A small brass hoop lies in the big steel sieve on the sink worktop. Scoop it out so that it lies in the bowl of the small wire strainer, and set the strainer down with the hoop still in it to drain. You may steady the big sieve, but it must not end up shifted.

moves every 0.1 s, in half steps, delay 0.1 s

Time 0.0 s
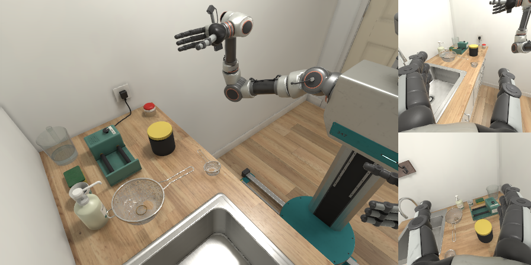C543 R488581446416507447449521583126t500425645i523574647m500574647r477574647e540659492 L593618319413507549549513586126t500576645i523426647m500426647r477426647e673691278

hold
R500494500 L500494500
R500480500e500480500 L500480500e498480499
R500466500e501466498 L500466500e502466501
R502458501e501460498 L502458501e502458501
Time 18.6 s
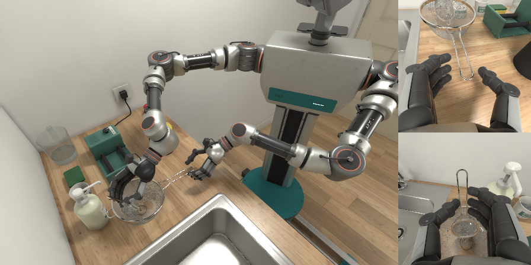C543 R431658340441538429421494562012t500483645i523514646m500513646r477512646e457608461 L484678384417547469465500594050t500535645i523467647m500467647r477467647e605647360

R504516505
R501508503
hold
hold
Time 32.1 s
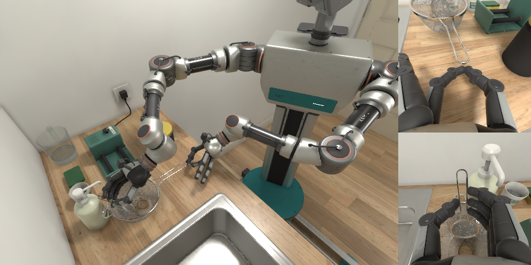C543 R422663344429544445438496578012t500482645i523513646m500512646r477511646e458611455 L482681394417547470466500594000t500508645i523403634m500495646r477403634e598641364

L499500497m500504498
R502500497504500501500 L497500491i500502501r500503502
R502502494508502503500 L496500485t500498499r500501501
R501504496506502502500 L498500489
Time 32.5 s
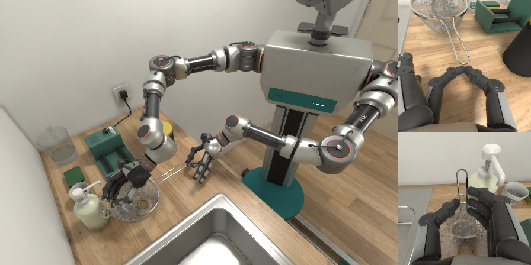C543 R422663344429545446438495578012t500482645i523513646m500512646r477511646e458610455 L482681394417547470466500594000t500508645i523407637m500494646r477409638e598641364

R499504497 Li500501501
Lt500494497m500510495
Li500505503m500510496r500502501
Lr500503502
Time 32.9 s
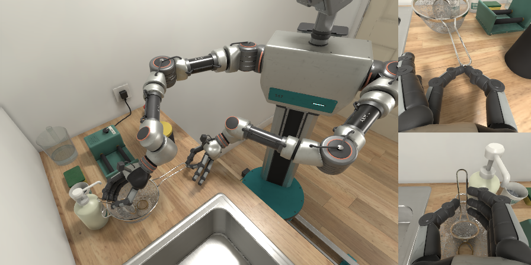C543 R422664343428546448438493578012t500482645i523513646m500512646r477511646e459610453 L482681392417547470466500594000t500508644i523409638m500494646r477409639e599640363

Li500505503r500504503
Lt500493498i500506503m500510496r500505503
Li500506503r500503502
Lr500500499
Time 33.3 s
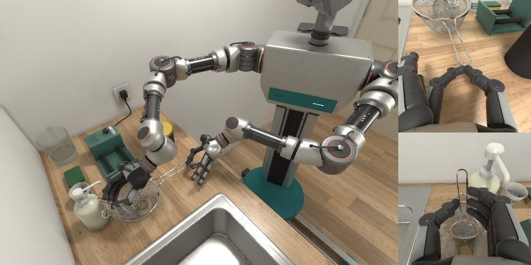C543 R422664343428546448438493578012t500482645i523513646m500512646r477511646e459610453 L482681392417547470466500594000t500508644i523414641m500495646r477413641e599640363

R504504505 Li500505502r500501500
R509504508 Li500504502
R508504506t500524489i500489496m500487495 Lr500505502
R503506502t500527486i500487495m500485493r500485493 Lr500505503
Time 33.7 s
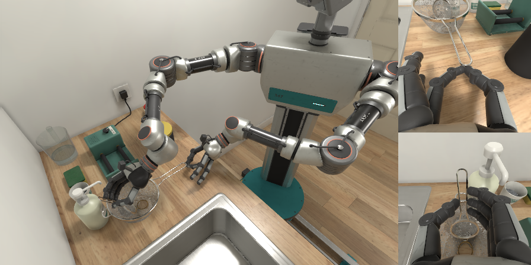C543 R423664344428545448438493578012t500482645i523513646m500512646r477511646e459610454 L482681392417547470466500594000t500507645i523421644m500494646r477415642e599640363

Rt500530484i500485494m500484493r500483493 Lr500505502
Rt500531483m500483492r500482492 Lr500504502
hold
R502504501501500498500
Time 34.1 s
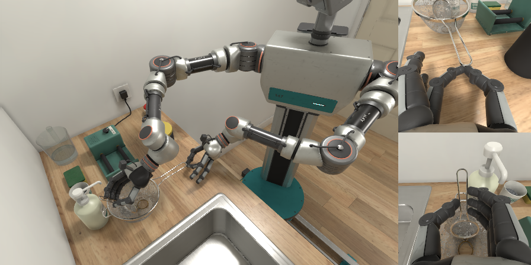C543 R423664344428545448438493578012t500483645i523513646m500512646r477511646e459610454 L482681392417547470466500594000t500507645i523422645m500494646r477421645e599640363

R500502500502500497500
R497500498505500496500
R495498497506500494500t500528485m500484492r500483492 Lt500492496m500513494
R492498494507500490500t500523489i500489496m500487494r500486494 Lt500491496m500515493
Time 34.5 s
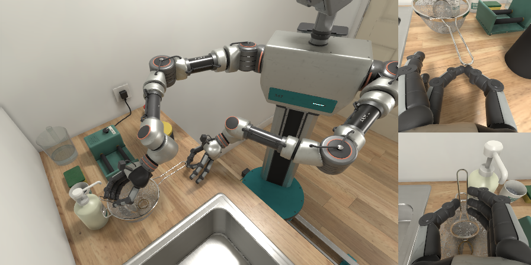C543 R423664344429548449438493578012t500483645i523513646m500512646r477511646e459610454 L482681392417547470466500594000t500507645i523422645m500494646r477422645e599641363

R491498492509500487500t500522490m500488495r500487495 Lt500489495m500517492
R490500491512500486500 Lt500488494m500519490
R488502489512500486500 Lt500487493m500521488
Lt500488494i500503501m500518490r500503501
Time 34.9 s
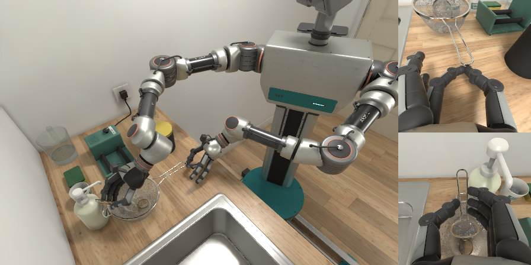C543 R421664343433557452438493578012t500483645i523514646m500512646r477511646e460609451 L482681392417547470466500594000t500507645i523422645m500495646r477422645e599640363

R498500499502500497500 Lt500496498i500507503m500508496r500507503
Lt500499499i500501500m500503498r500501500
L500500500t500500499i500493497r500493497
Li500489495r500489495
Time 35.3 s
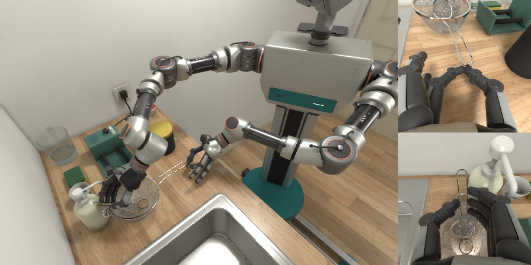C543 R420664342436561454438493578012t500483645i523514646m500512646r477512646e460609450 L482681392417547470466500594000t500508645i523426647m500494646r477426647e599640363

R498496506494500501500 L496502499500498500500t500502499i500487494m500500499r500487493
R498494511489502505500 L491504499500496500500t500507500i500486492m500493500r500486492
R503494509490500508500 L485502497500496500500t500510500i500483488m500489501r500482487
R507496507492498509500 L483500493500496500500i500485489
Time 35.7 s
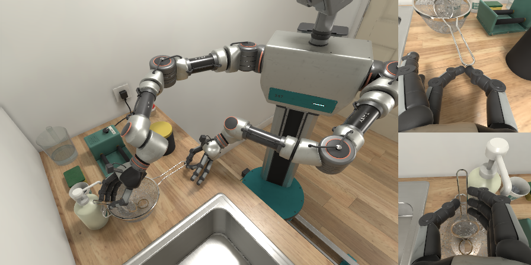C543 R420663343434558452438495579012t500483645i523514646m500512646r477512646e460609452 L481681392418547468464500593000t500510644i523412640m500493646r477412640e598641364

R509496504491496510500 L484500492500496500500t500505501m500494501r500490492
R509496504491496510500 L486498496500496500500m500498500
R508496506492496509500 L491494499
R508498506496496507500 L496490499
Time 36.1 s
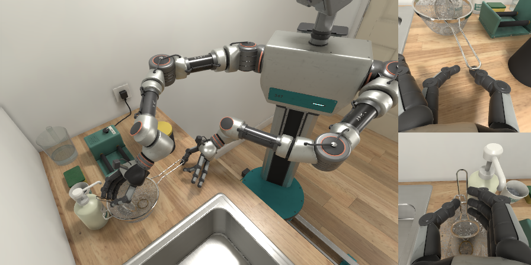C543 R422662344432550447437496577012t500483645i523514646m500512646r477512646e458609455 L477681391419547466462500592016t500518645i523398630m500484647r477397629e595640367

R506500502498496503500 L497488501t500499500m500501500
L497486501
L497488501
L497490501t500499500
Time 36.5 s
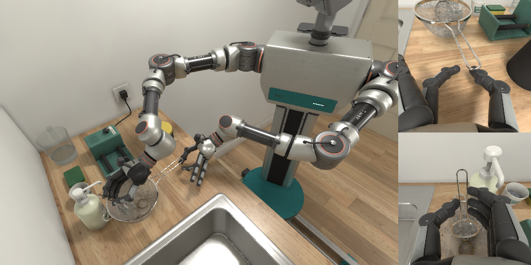C543 R423662345432546444435496576012t500483645i523514646m500512646r477512646e458610457 L476679391419547466461500592016t500518645i523398629m500484647r477397629e595639367

hold
L500498500
hold
hold
R496506495504500498500
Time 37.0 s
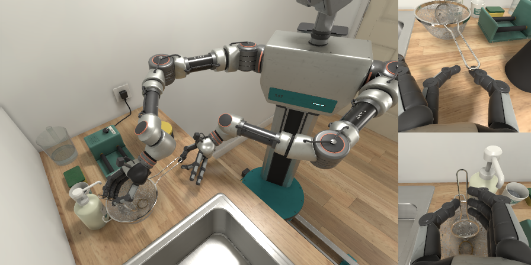C543 R423662345432546444435496576012t500483645i523514646m500512646r477512646e458610457 L476677391419547466461500592014t500517645i523398629m500485647r477397629e594638367

R494510491507500497500
R497510491
R499508497501500498500
R500506500501500498500
